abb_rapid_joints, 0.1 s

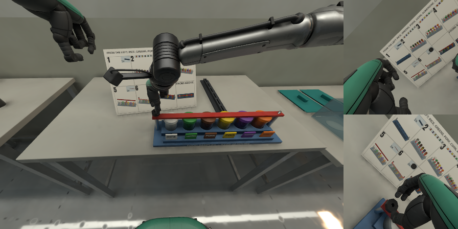R joints 129 25 -107 112 76 -65 77, 480 39 144, 1 -1 -100, 96 29 1, 29, tips 16 24 124, 24 67 126, 6 69 126, -10 43 56, -22 41 51. L joints 108 56 -58 113 78 -103 51, 480 200 308, 0 0 -100, -100 0 0, 25, tips 16 -19 106, 16 -74 107, 6 -43 74, -10 -41 66, -22 -39 59. Torso joints 209. Base. Head -2 34. Camera 161 -3 411, 72 -3 -70, -4 -100 1
T_ROB_R: MoveAbsJ [128.8,24.6,-107.2,112.4,75.6,-64.8,76.8], vmax, fine, tool0;
T_ROB_R: g_MoveTo 29.3;
T_ROB_R: Set_thumb [15.5,23.6,124.1];
T_ROB_R: Set_index [24.2,66.8,125.5];
T_ROB_R: Set_middle [6.0,69.1,125.8];
T_ROB_R: Set_ring [-10.0,43.4,55.8];
T_ROB_R: Set_little [-21.8,41.3,51.3];
T_ROB_L: MoveAbsJ [107.7,55.5,-57.8,113.1,78.1,-103.4,51.4], vmax, fine, tool0;
T_ROB_L: g_MoveTo 25.1;
T_ROB_L: Set_thumb [16.0,-18.8,106.2];
T_ROB_L: Set_index [16.5,-74.4,107.3];
T_ROB_L: Set_middle [6.4,-43.5,73.8];
T_ROB_L: Set_ring [-10.0,-40.7,65.7];
T_ROB_L: Set_little [-21.6,-39.1,59.4];
Set_torso [209.3];
Set_base [0.0,0.0,0.0];
Set_head [-2.3,34.5];

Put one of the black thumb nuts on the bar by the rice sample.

T_ROB_R: MoveAbsJ [129.3,31.6,-107.7,112.4,77.7,-62.4,62.7], vmax, fine, tool0;
T_ROB_R: g_MoveTo 43.5;
T_ROB_R: Set_thumb [15.5,17.2,124.1];
T_ROB_R: Set_index [24.2,76.0,125.6];
T_ROB_R: Set_middle [6.0,76.4,125.8];
T_ROB_R: Set_ring [-10.0,42.8,59.4];
T_ROB_R: Set_little [-21.8,40.2,54.9];
T_ROB_L: MoveAbsJ [107.7,55.4,-57.9,113.0,78.1,-103.4,51.4], vmax, fine, tool0;
T_ROB_L: g_MoveTo 25.5;
T_ROB_L: Set_index [16.4,-75.2,108.0];
T_ROB_L: Set_middle [6.4,-43.5,73.9];
T_ROB_L: Set_ring [-10.0,-40.8,65.4];
T_ROB_L: Set_little [-21.1,-39.3,59.5];
Set_base [-0.1,0.0,0.0];
Set_head [-2.1,34.4];
